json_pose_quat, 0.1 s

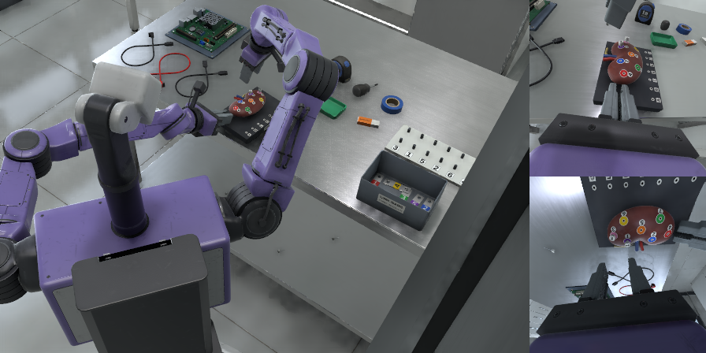R 579 -401 909, 30 12 -95, -57 81 -8, 38. L 499 -305 840, 41 -77 -49, -88 -47 0, 8. Camera -596 -8 1913, 61 -24 -76, -32 -95 4
{"right": {"position": [0.579, -0.401, 0.909], "rotation": [0.163, -0.304, 0.939, 0.012], "gripper": 0.038}, "left": {"position": [0.499, -0.305, 0.840], "rotation": [0.259, 0.741, -0.446, 0.431], "gripper": 0.008}}

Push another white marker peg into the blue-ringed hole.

{"right": {"position": [0.595, -0.418, 0.902], "rotation": [0.100, -0.362, 0.926, -0.042]}, "left": {"position": [0.499, -0.306, 0.837], "rotation": [0.257, 0.742, -0.447, 0.428], "gripper": 0.009}}
